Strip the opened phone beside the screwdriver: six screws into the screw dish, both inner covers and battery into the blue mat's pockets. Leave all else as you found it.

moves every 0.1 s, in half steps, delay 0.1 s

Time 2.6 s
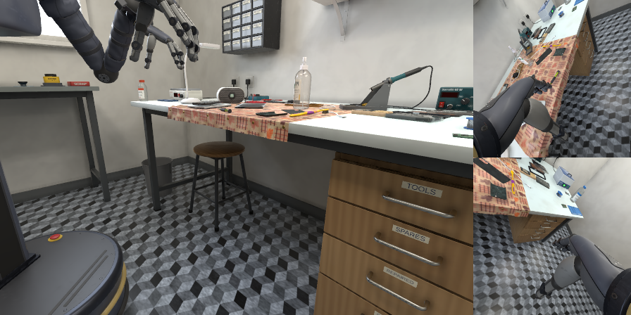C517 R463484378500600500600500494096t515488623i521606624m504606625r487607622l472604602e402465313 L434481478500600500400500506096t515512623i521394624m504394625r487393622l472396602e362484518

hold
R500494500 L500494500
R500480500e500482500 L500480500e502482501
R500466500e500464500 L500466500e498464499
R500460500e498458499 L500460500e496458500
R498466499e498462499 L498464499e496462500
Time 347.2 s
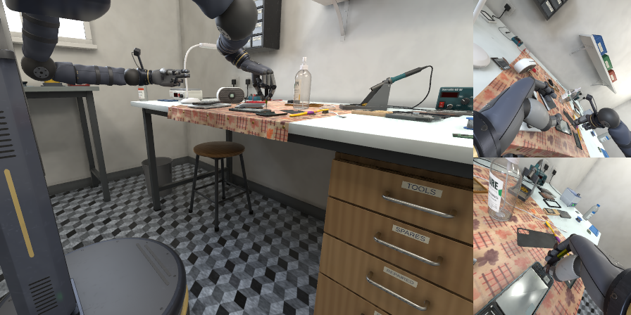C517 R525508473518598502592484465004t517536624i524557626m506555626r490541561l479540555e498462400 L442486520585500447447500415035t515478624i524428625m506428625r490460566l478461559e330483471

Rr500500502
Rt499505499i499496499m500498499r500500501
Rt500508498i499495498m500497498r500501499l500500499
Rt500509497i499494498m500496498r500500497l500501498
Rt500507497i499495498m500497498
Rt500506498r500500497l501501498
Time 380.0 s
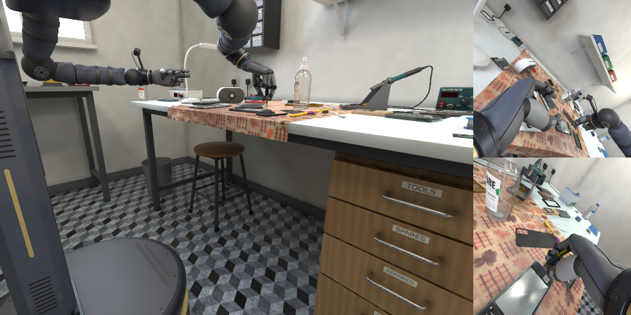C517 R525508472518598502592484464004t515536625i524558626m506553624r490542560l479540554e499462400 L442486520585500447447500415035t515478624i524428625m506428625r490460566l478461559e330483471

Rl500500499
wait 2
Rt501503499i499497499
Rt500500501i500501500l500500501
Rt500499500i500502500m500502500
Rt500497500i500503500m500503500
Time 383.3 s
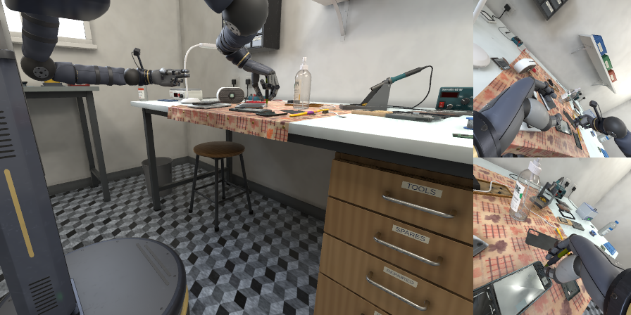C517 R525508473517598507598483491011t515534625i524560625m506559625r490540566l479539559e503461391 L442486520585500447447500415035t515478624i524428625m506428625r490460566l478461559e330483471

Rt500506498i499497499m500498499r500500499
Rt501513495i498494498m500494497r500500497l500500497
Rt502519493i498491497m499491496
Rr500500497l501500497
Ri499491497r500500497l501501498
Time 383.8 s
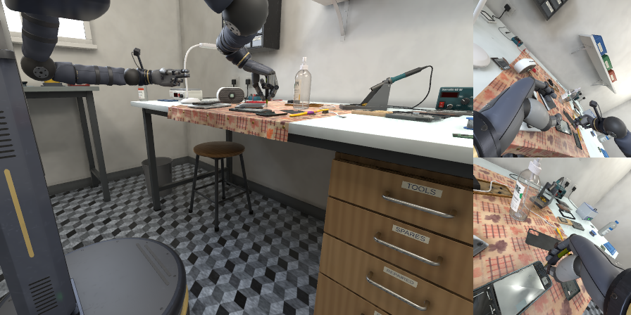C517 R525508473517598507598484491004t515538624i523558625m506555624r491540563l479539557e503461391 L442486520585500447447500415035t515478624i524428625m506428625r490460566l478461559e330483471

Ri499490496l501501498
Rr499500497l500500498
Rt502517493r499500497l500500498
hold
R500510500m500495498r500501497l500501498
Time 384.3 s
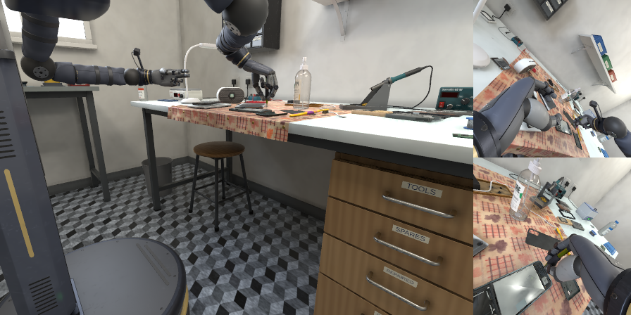C517 R525508473517598507598484491002t515538624i524557625m506554624r490540559l479540554e503461391 L442486520585500447447500415035t515478624i524428625m506428625r490460566l478461559e330483471

R500504500
R500500500
R500498500t502517493i497489496r500501499l500501499
R500496500
hold
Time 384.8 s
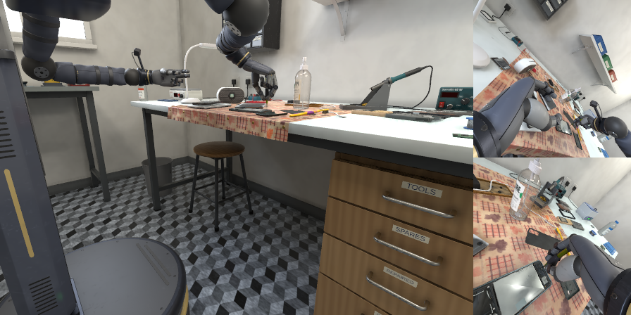C517 R525508472517598507598484492002t515539623i524558625m506553624r490542557l478542552e503461391 L442486520585500447447500415035t515478624i524428625m506428625r490460566l478461559e330483471

Rt502517494r500501499
hold
hold
Ri498487495
hold
R500498500t501515494m500497499
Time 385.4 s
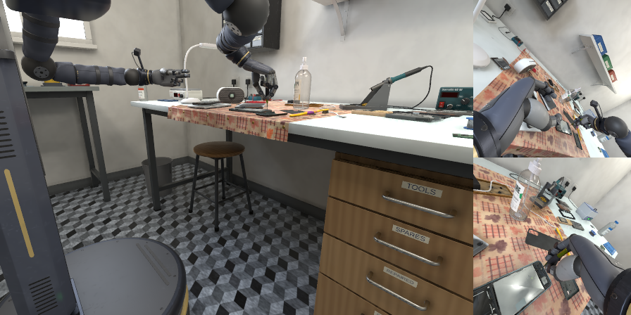C517 R525508472517598507598484492001t515539624i525558625m506553624r490542556l478542551e503461391 L442486520585500447447500415035t515478624i524428625m506428625r490460566l478461559e330483471

Rm500498499
Rt502513495i496488496
Ri496489496m500498499
Rt502512496i497489496
Ri498490497m500499500
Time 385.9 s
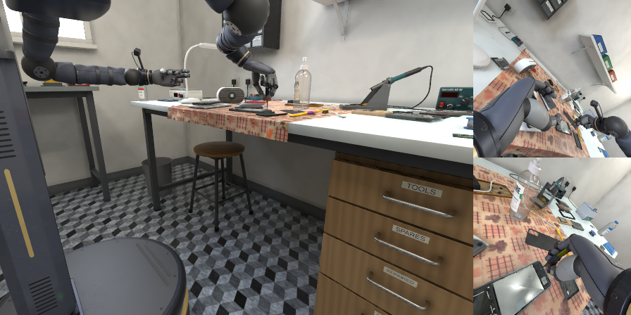C517 R525508473517598507598484492001t514539624i524558626m506553624r490542556l478542551e503461391 L442486520585500447447500415035t515478624i524428625m506428625r490460566l478461559e330483471

Rt502511496i498490496
hold
Rt502509497i498491497m501500500
hold
Ri498491497
Rt502508497
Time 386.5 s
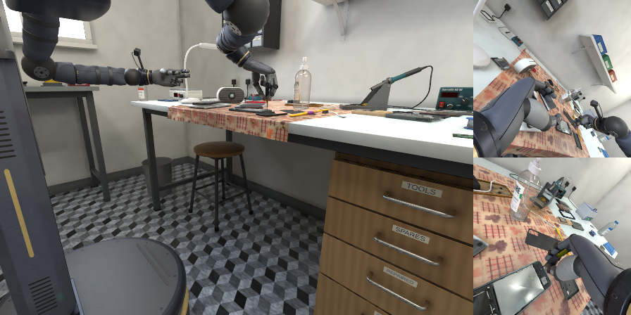C517 R525508472517598507598484492002t515539624i524558626m506554624r490542556l478542551e503461391 L442486520585500447447500415035t515478624i524428625m506428625r490460566l478461559e330483471

Rt502507498i498492497m500501501
R500500500500498500500
R500500500499490502500t502507498
R501500498499482502500i498493497
R501498498498480503500t502506498m500502500e517488480
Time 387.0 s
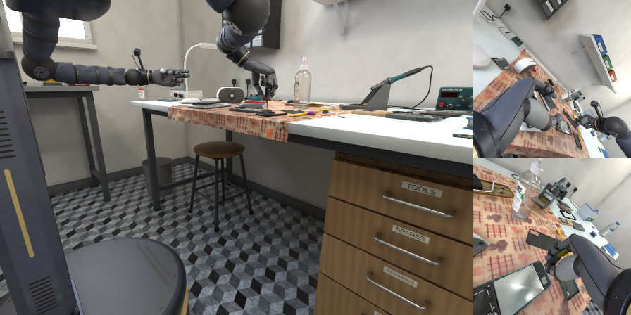C517 R525508473516598507599484495002t515539624i525558626m506554625r490542556l478542551e504461390 L442486520585500447447500415035t515478624i524428625m506428625r490460566l478461559e330483471

R501498498496480502500
R501498498497488501500
Rt502510496i497489496m500499500
R500500500t502513495i497488495m500498499
R500500500500500500500t503514495i497487495m500497499
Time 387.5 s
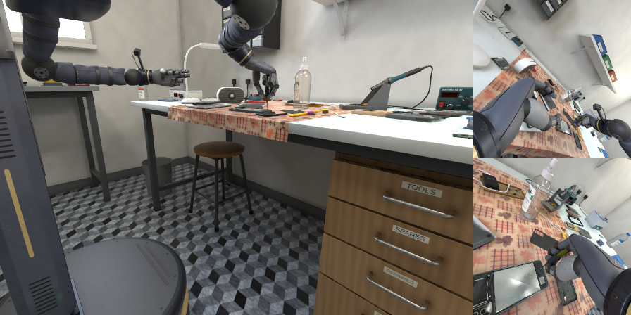C517 R525507472514599507599486508002t515539624i524559625m506554624r490542556l478542551e507459387 L442486520585500447447500415035t515478624i524428625m506428625r490460566l478461559e330483471

R500500500t503515494i497486495
Rt503516494
hold
Rt503515495
Rt503514495i497488495m500499500
Rt503512496
Rt503511496i498489496m501500500
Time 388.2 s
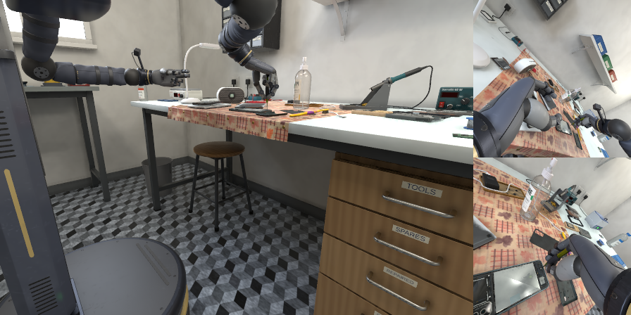C517 R525507472514599507599486508002t515539624i524559626m506553624r490542556l478542551e507459387 L442486520585500447447500415035t515478624i524428625m506428625r490460566l478461559e330483471

Rt502510496i498490496m501501500
Rt502509497m501501501
Rm500501501
hold
hold
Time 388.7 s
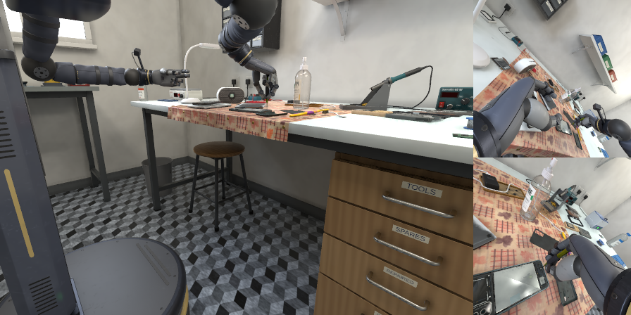C517 R525507472514599507599486508002t515539624i524559626m506553625r490542556l478542551e507459387 L442486520585500447447500415035t515478624i524428625m506428625r490460566l478461559e330483471

hold
hold
R501502498
hold
R500502500
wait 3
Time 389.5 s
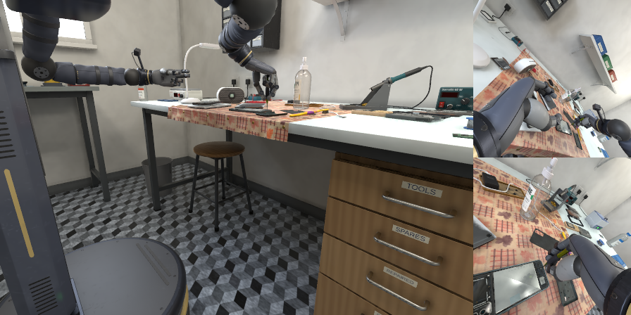C517 R525508472514599507599486508002t515539624i524559626m506553625r490542556l478542551e507459387 L442486520585500447447500415035t515478624i524428625m506428625r490460566l478461559e330483471

hold
hold
hold
R498500499
hold
hold
R501500498
R501502498
R500504500
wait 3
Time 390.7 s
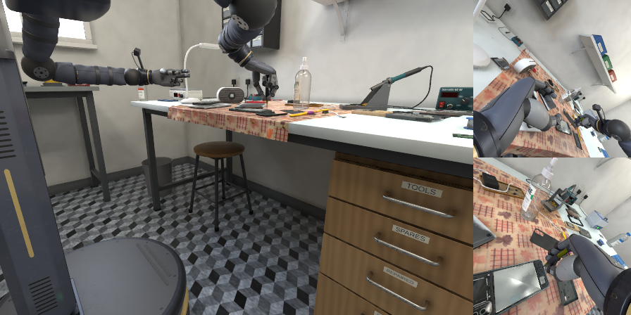C517 R525508472514599507599486508002t515539624i524559625m506553625r490542556l478542551e507459386 L442486520585500447447500415035t515478624i524428625m506428625r490460566l478461559e330483471

hold
hold
R500508500
R499510497
R499510497
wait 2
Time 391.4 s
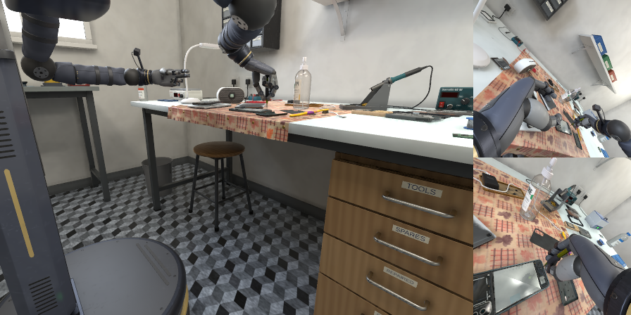C517 R525508472514599507599485508002t515539624i524559625m506553624r490542556l478542551e506460386 L442486520585500447447500415035t515478624i524428625m506428625r490460566l478461559e330483471

hold
hold
hold
hold
hold
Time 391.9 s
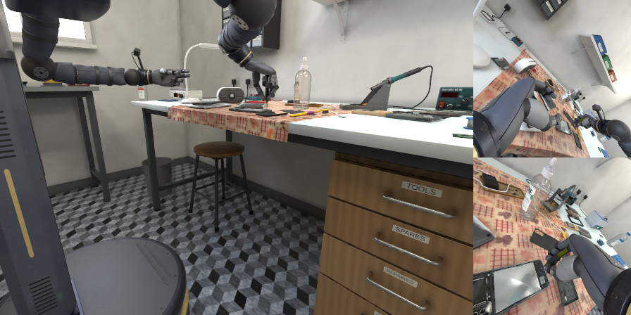C517 R525508472514599508599485508002t515539624i524559625m506553624r490542556l478542551e506460386 L442486520585500447447500415035t515478624i524428625m506428625r490460566l478461559e330483471

R501510498499490502500
R499510497499480502500
R500510496499476502500i498489496
R500510496499474502500
R499510497499474502500
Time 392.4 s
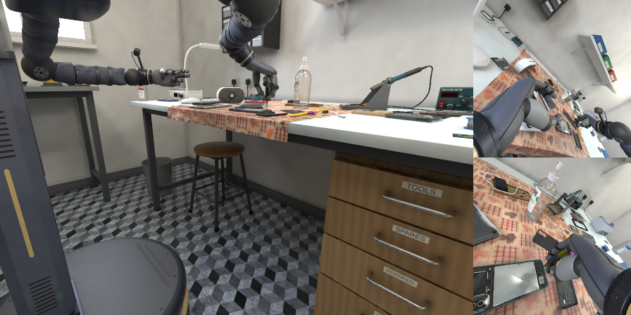C517 R525508472513599509597486520002t515539624i524559625m506553624r490542556l478542551e508459382 L442486520585500447447500415035t515478624i524428625m506428625r490460566l478461559e330483471

R499510497500478500500
R499510497500486500500e507490485
hold
hold
hold
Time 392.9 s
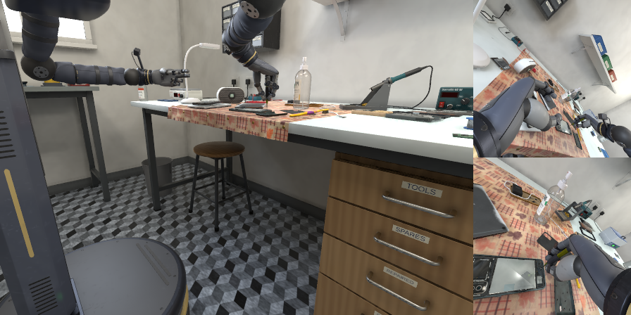C517 R525508472512599511593485535002t515539624i524559625m506553624r490542556l478542551e510456378 L442486520585500447447500415035t515478624i524428625m506428625r490460566l478461559e330483471

hold
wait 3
R501510498499490502500
R501510498499478502500
R502510497497476501500
R502510497497476501500
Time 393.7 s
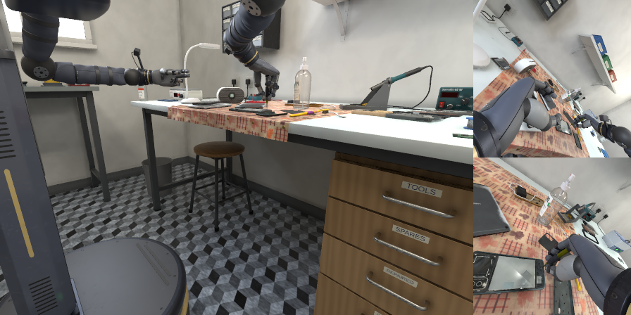C517 R525508472511599512590485542002t515539624i524559625m506553624r490542556l478542551e511455375 L442486520585500447447500415035t515478624i524428625m506428625r490460566l478461559e330483471

R502510497499474502500
R501510498499476502500t501508497i498490496
R499510497499486502500
Ri497489496
Rt501510497i497487496m501500500
